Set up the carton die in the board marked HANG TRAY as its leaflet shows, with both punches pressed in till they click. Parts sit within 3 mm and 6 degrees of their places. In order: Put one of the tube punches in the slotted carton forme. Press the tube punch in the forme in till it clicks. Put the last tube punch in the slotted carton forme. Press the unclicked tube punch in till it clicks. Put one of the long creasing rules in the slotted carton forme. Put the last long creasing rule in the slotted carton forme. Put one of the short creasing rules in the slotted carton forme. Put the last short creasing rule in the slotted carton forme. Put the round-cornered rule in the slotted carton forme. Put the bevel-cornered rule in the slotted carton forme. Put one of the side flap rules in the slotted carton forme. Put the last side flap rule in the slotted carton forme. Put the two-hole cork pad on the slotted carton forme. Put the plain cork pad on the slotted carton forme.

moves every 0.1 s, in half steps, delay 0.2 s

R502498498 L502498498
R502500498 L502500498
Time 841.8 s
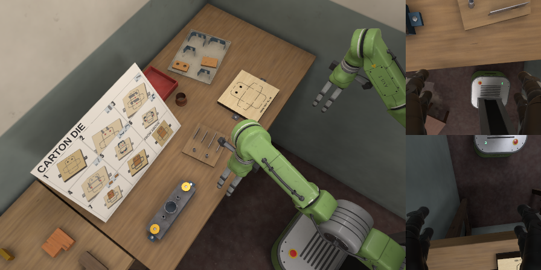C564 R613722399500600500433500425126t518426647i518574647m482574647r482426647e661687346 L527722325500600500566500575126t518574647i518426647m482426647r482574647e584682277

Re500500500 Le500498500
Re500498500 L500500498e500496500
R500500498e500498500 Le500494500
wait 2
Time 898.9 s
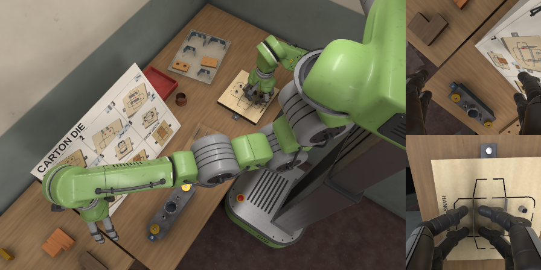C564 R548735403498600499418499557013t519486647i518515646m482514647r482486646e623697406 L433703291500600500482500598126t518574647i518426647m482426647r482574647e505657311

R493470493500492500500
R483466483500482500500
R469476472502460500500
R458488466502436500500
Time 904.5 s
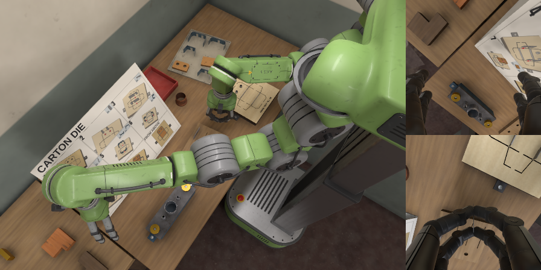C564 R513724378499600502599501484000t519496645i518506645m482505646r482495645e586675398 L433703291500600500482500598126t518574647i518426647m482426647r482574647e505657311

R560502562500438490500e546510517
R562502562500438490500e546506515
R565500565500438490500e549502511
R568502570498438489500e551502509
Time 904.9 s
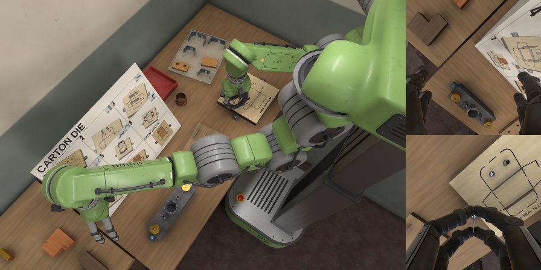C564 R527724393505600502593494536000t519496645i518506645m482505646r482495645e598676403 L432703291500600500482500598126t518574647i518426647m482426647r482574647e505657311

R570504572498440489500e552502506
R565514567498450491500
R555528555497460493500
R538536538499476496500
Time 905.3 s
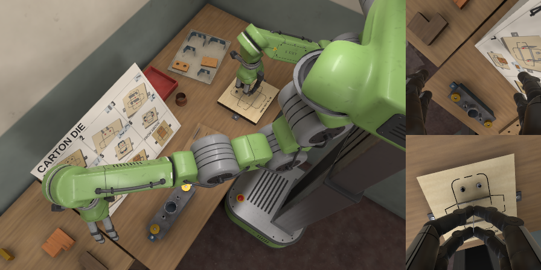C564 R542725408510599504569491572000t519496645i518506645m482505646r482495645e610677405 L433703291500600500482500598126t518574647i518426647m482426647r482574647e505657311

R521534520501490496500
R509520508
Re502518500
R504502501
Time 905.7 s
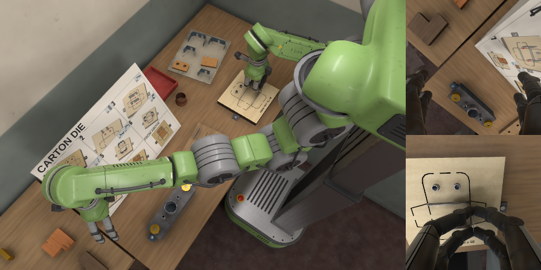C564 R548732415513599504556490582000t519496645i518506645m482505646r482495645e617678405 L433703291500600500482500598126t518574647i518426647m482426647r482574647e505657311

R504500501
hold
R502504498500496500500
R501510496502494500500
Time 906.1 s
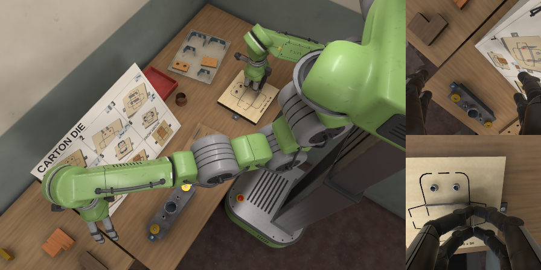C564 R548732415513599504556489582000t519496645i518506645m482505646r482495645e617680405 L432703291500600500482500598126t518574647i518426647m482426647r482574647e505657311

R499508496502496502500
R499502496500498502500
R499502496
R499502496
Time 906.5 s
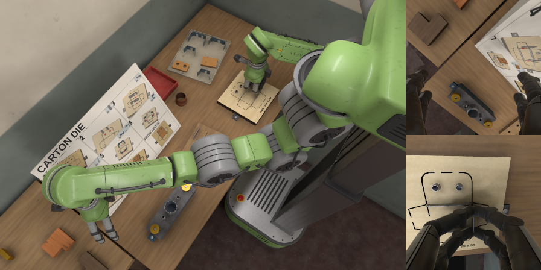C564 R548733414512599506554489583000t519496645i518506645m482505646r482495645e617680405 L433703291500600500482500598126t518574647i518426647m482426647r482574647e505657311

R500502498496500501500
R502500502493500505500
R503500505490500508500
R505500505488502508500
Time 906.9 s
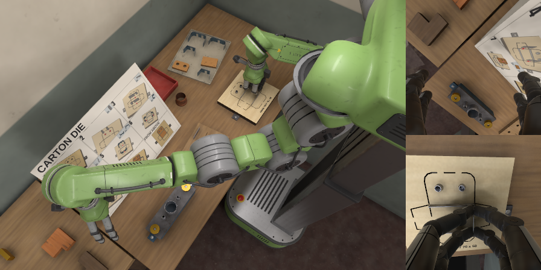C564 R547734414512599504554490584000t519496645i518506645m482505646r482495645e616681405 L432703291500600500482500598126t518574647i518426647m482426647r482574647e505657311

R509500504493502507500
R510500500495500503500
R508502499499500504500
R507504497503500507500
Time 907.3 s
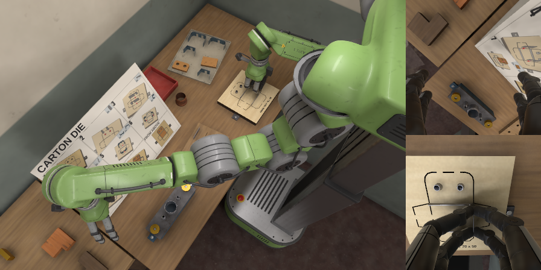C564 R548734414506600497555499584000t519496645i518506645m482505646r482495645e619682404 L432703291500600500482500598126t518574647i518426647m482426647r482574647e505657311

R505502497505500507500
R504498499505500507500
R504498501503500505500
hold
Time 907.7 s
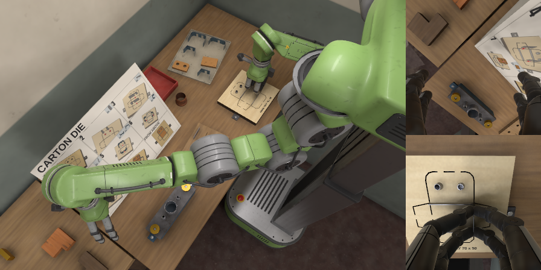C564 R548734414502600499555499584000t519496645i518506645m482505646r482495645e622683403 L432703291500600500482500598126t518574647i518426647m482426647r482574647e505657311

hold
Rt500517490i500475486m500474484r500525485
Rt500506497i500491496m500490496r500509496
Rt500499500i500501500m500501500r500499500
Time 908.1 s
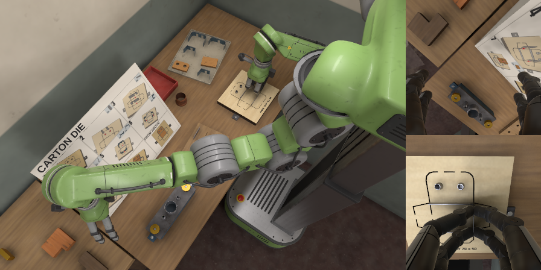C564 R548734414501600500555499584000t519496645i518506645m482505646r482495645e624683403 L432703291500600500482500598126t518574647i518426647m482426647r482574647e505657311

Rt500499500m500501500r500499500
Rt500499500i500501500m500502500r500499500
Rt500498499i500501499m500502499r500499499
Rt500494500i500505500m500506500r500495500
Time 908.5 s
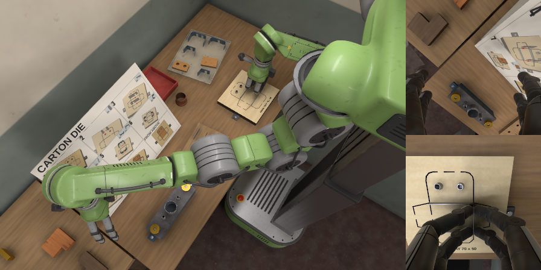C564 R548734414501600500555499584000t519493646i518508646m482507646r482492646e624683403 L433703291500600500482500598126t518574647i518426647m482426647r482574647e505657311

Rt500493500i500506500m500506500r500494500
Rt500495501i500505501
hold
Rr500499501
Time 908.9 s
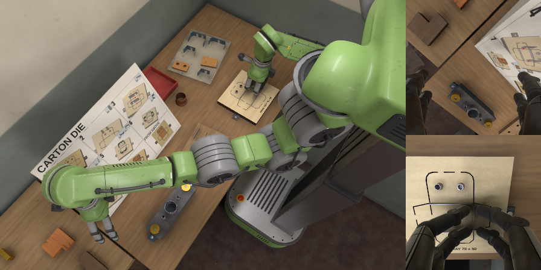C564 R548734414501600500555499584010t519487646i518513646m482513646r482488646e623683403 L432703291500600500482500598126t518574647i518426647m482426647r482574647e505657311

hold
hold
hold
R504490501
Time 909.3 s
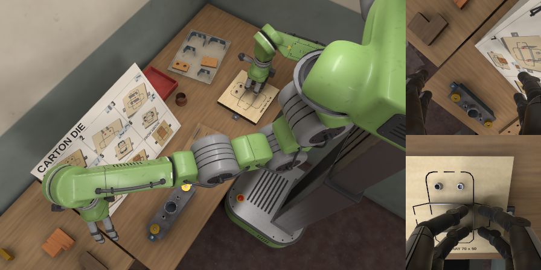C564 R548734414501600500555499584012t519486646i518514646m482514646r482486647e624683403 L433703291500600500482500598126t518574647i518426647m482426647r482574647e505657311

R502480498
R490472490500504500500e485500505 Le500498500
R475472479500510500500
R454480461500526500500
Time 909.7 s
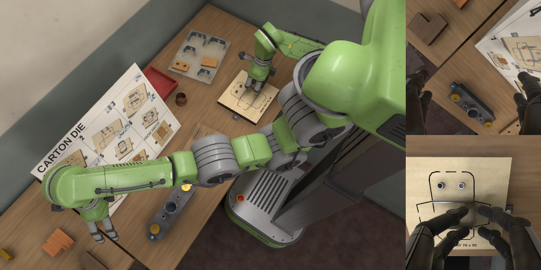C564 R548732414501600500555499583012t519486646i518514646m482514646r482486647e623682403 L432703291500600500482500598126t518574647i518426647m482426647r482574647e505657311

R437490446500540502500
R426496438500554502500
R423498435500564502500
R425498435500568502500
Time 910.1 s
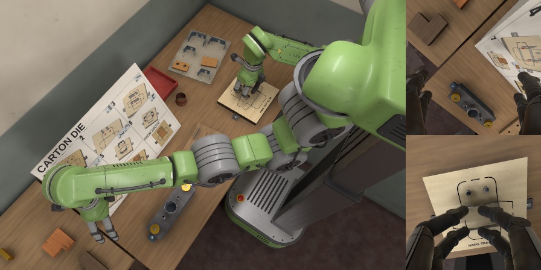C564 R536728404500600501573499569012t519486646i518514646m482514646r482486647e613684405 L433703291500600500482500598126t518574647i518426647m482426647r482574647e505657311

R427498436500570502500
R428498438498572502500
R428498438498572502500
R425500435500570502500
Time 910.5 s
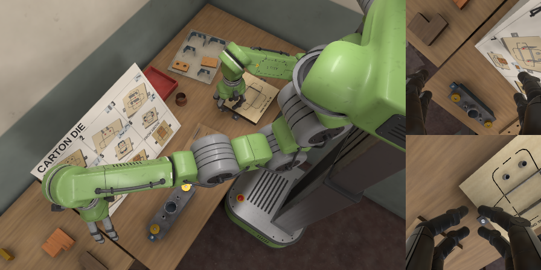C564 R519728390501600501597499524012t519486646i518514646m482514646r482486647e594687403 L432703291500600500482500598126t518574647i518426647m482426647r482574647e505657311

R423500435499566504500
R426500439499556504500
R435504445498546502500
R452512461498530502500
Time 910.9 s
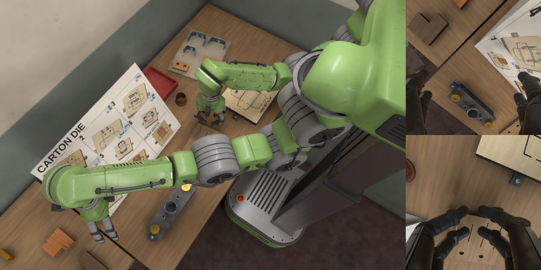C564 R502728375501600501596500473012t519486646i518514646m482514646r482486647e575687396 L432703291500600500482500598126t518574647i518426647m482426647r482574647e505657311

R472516475499516504500
R488512490
R498504500498502502500
R504500503
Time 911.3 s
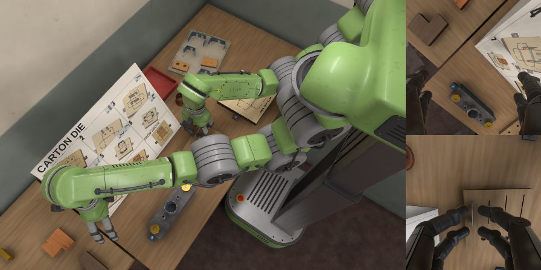C564 R493731367501600501589500455012t519486646i518514646m482514646r482486647e564686391 L432703291500600500482500598126t518574647i518426647m482426647r482574647e505657311

hold
R504502501
R502514500
R502526500
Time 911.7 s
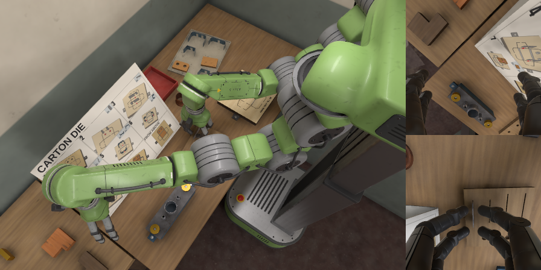C564 R492731367500600500589500454012t519486646i518514646m482514646r482486647e564686391 L433703291500600500482500598126t518574647i518426647m482426647r482574647e505657311

R504524503
R504516501
hold
R502500500
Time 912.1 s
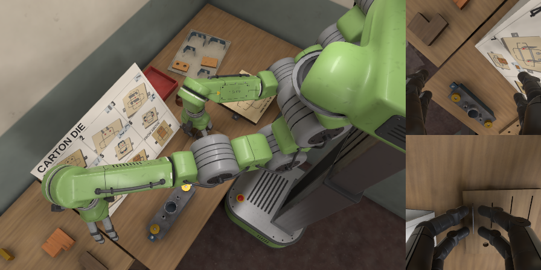C564 R492736367500600500589500455012t519486646i518514646m482514646r482486647e564688391 L432703291500600500482500598126t518574647i518426647m482426647r482574647e505657311

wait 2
Rt500502500i500498500m500498500r500504499
Rt500504500i500495500m500496500r500506499
Rt500504500r500505500
Rt500504500i500495500m500496500r500504500
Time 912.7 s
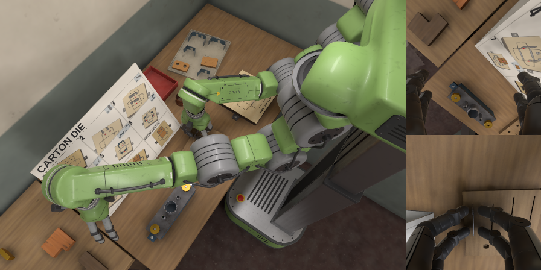C564 R492737367500600500589500454012t519486646i518514646m482514646r482486647e565688391 L432703291500600500482500598126t518574647i518426647m482426647r482574647e505657311

Rt500504500i500495500m500496500r500504500
Rt500504500i500495500m500496500r500505500
R504496501t500504500i500496500m500496500
R504486501t500501499i500498499m500499499r500502499
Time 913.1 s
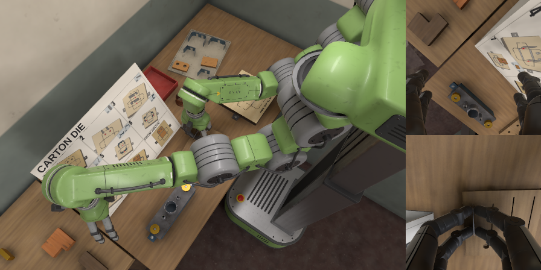C564 R492737367500600500589500454000t519492646i518508647m482509646r482493647e565688391 L432703291500600500482500598126t518574647i518426647m482426647r482574647e505657311

R504472501t500509495i500485492m500486493r500515492
R508460503t500518489i500472483m500473484r500527483
R517452509500506500500t500524485i500466476m500466477r500534476
R542456528500528502500i500467477m500467478r500533477
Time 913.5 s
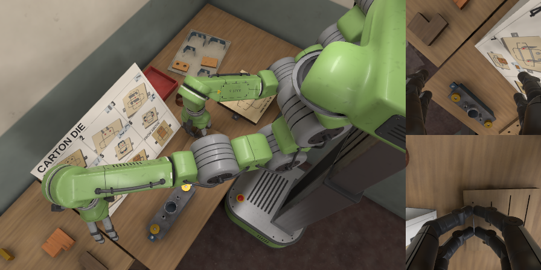C564 R492734367500600500589500454000t519493646i518507647m482507646r482494646e564687391 L432703291500600500482500598126t518574647i518426647m482426647r482574647e505657311

R565468543499552504500r500532478
R574484548497568504500t500522487m500468479
R572494550495576503500i500467478
R567500547496578501500
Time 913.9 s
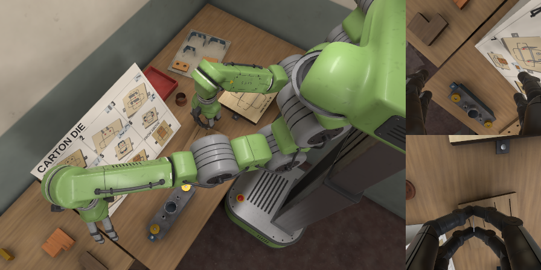C564 R502724374497600499574502432000t519495645i518505646m482506645r482495645e572688394 L432703291500600500482500598126t518574647i518426647m482426647r482574647e505657311

R563502542496578501500
R561502542496578501500
R563502542494578501500
R567502545492578501500
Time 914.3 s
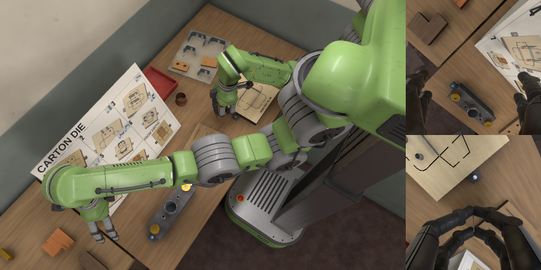C564 R516724384493600498525499403000t519495645i518505646m482506645r482495645e586694400 L433703291500600500482500598126t518574647i518426647m482426647r482574647e505657311

R571504548492578501500
R571514548492572501500
R567526545492562501500
R547534531494540499500
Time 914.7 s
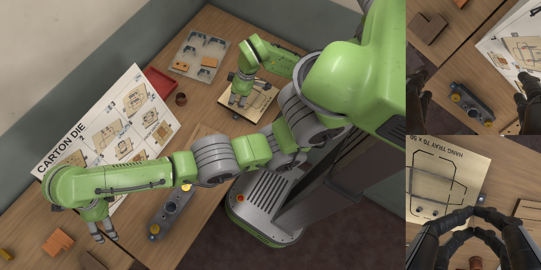C564 R528724392490599496474494404000t519495645i518505646m482506645r482495645e602697404 L432703291500600500482500598126t518574647i518426647m482426647r482574647e505657311

R525538517498520500500
R511526506500508500500
hold
hold
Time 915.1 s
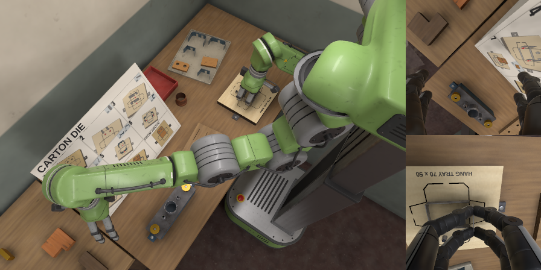C564 R538732399488599495444489418000t519495645i518505646m482506645r482495645e614703406 L433703291500600500482500598126t518574647i518426647m482426647r482574647e505657311

hold
hold
hold
R504504503500502500500
R505508505498502502500
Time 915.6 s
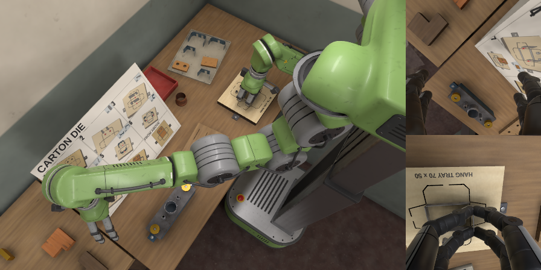C564 R538732399488599495444489418000t519495645i518505646m482506645r482495645e615704406 L433703291500600500482500598126t518574647i518426647m482426647r482574647e505657311

R505506507
R505502507
R507502505
R507502505
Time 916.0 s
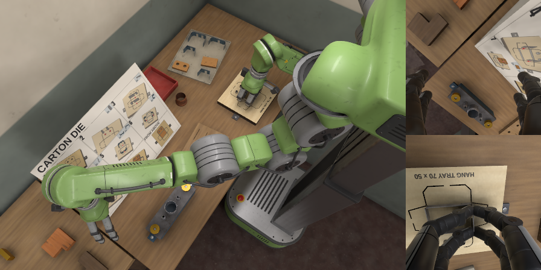C564 R539733400488599494443488419000t519495645i518505646m482506645r482495646e616705406 L432703291500600500482500598126t518574647i518426647m482426647r482574647e505657311

R506500503502502498500
R506500499507502497500
R503502496509500494500
R499502496512500492500
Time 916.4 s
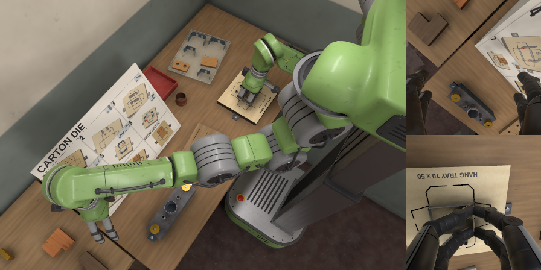C564 R539733401488599495443489419000t519495645i518505646m482506645r482495646e616705405 L432703291500600500482500598126t518574647i518426647m482426647r482574647e505657311

R496500497509500494500
R496500499505500497500
R497502504499500496500
R499502504497500495500
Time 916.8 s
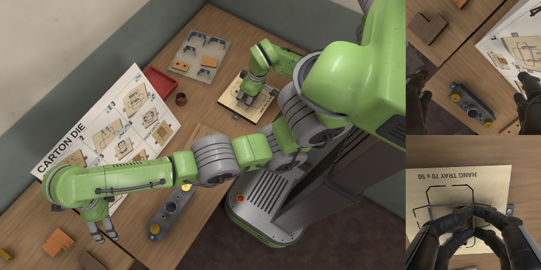C564 R539734400492600502442497418000t519495645i518505646m482506645r482495646e613703406 L432703291500600500482500598126t518574647i518426647m482426647r482574647e505657311

R500502502495500493500
R502500500495500493500
R502498500
hold
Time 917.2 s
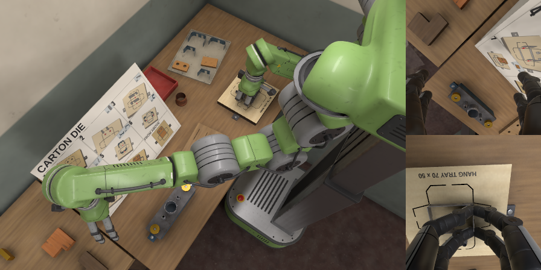C564 R538734400497600500442498418000t519495645i518505646m482506645r482495646e611702405 L433703291500600500482500598126t518574647i518426647m482426647r482574647e505657311

hold
Rt500517491i500474485m500475485r500526484
Rt500506497i500491496m500491496r500509496
Rt500499500i500501500m500501500r500499500
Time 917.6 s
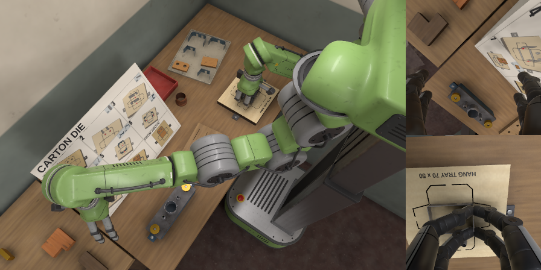C564 R538734400499600499442498419000t519495645i518505646m482506645r482495646e610701405 L432703291500600500482500598126t518574647i518426647m482426647r482574647e505657311

Rt500499500i500501500m500501500r500499500
Rt500499500i500501500m500501500r500499500
Rt500498499i500501499m500502499r500499499
Rt500495500i500505500m500505500r500494500
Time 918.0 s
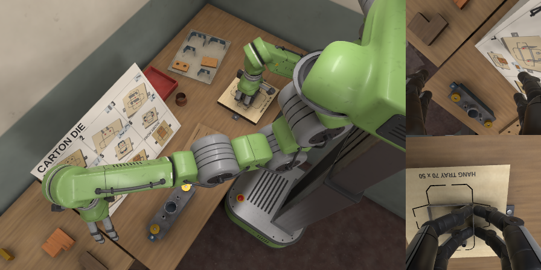C564 R538734400499600499442498419000t519493646i518507646m482508646r482493646e610701405 L432703291500600500482500598126t518574647i518426647m482426647r482574647e505657311

Rt500494500i500507500m500506500r500493500
Rt500496501i500505501m500504501
Rm500502501
Rt500499501
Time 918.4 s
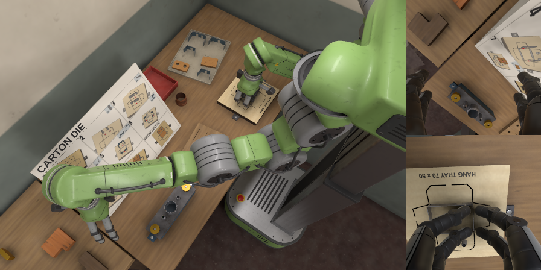C564 R538734400499600499442498419007t519488646i518511646m482512646r482489646e610701405 L432703291500600500482500598126t518574647i518426647m482426647r482574647e505657311

Ri500501500
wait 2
R504490501
R502478502
R501464506
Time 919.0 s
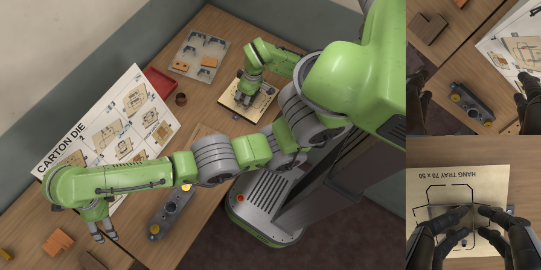C564 R538734400499600499442498419013t519486647i518515647m482514647r482486646e610701405 L432703291500600500482500598126t518574647i518426647m482426647r482574647e505657311

R495454515
R482458543500498500500
R466470571500496500500
R455484589500496500500
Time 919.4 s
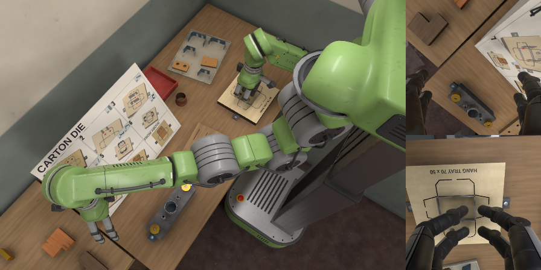C564 R537726403499600499442498418013t519486647i518515647m482514647r482486646e610694405 L433703291500600500482500598126t518574647i518426647m482426647r482574647e505657311

R451494599502494500500
R451498601502492500500
R451498599502492500500
R453498599502492500500
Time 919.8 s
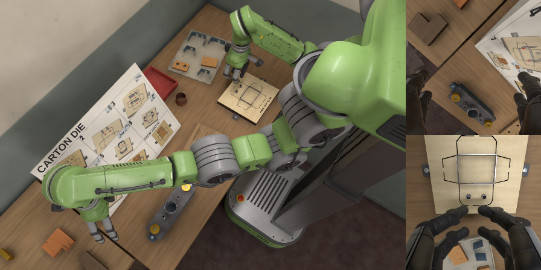C564 R527723422500600499446499416013t519486647i518515647m482514647r482485646e599688407 L432703291500600500482500598126t518574647i518426647m482426647r482574647e505657311

R453498599502492502500
R451498601502490502500
R451498601504490501500
R451498601504490501500
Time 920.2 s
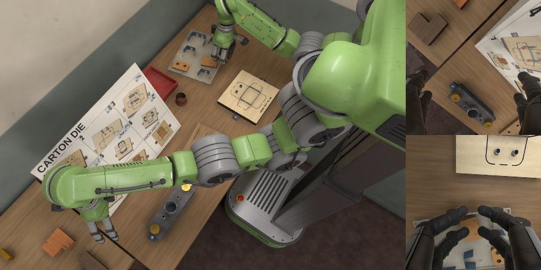C564 R516723444500600498451498413013t519486647i518515647m482514647r482485646e585686415 L432703291500600500482500598126t518574647i518426647m482426647r482574647e505657311

R449500598502492502500
R449498598502492502500
R451500599504492503500
R457512590504494503500
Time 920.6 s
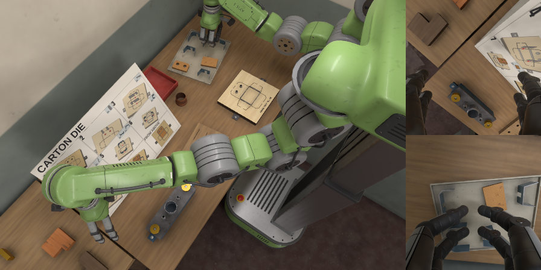C564 R505723466501600499457499410013t519486647i518515647m482514647r482485646e571681427 L432703291500600500482500598126t518574647i518426647m482426647r482574647e505657311

R464526575502496502500
R477534549
R488536522
R497524506
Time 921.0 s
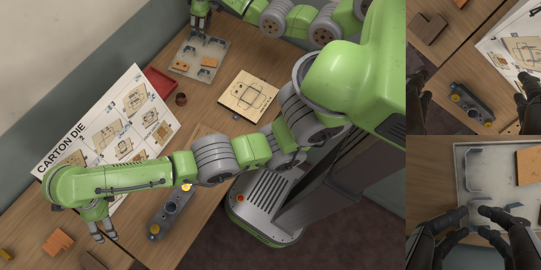C564 R496727484501600499461499408013t519486647i518515647m482514647r482485646e559674440 L432703291500600500482500598126t518574647i518426647m482426647r482574647e505657311

hold
hold
hold
R502516500
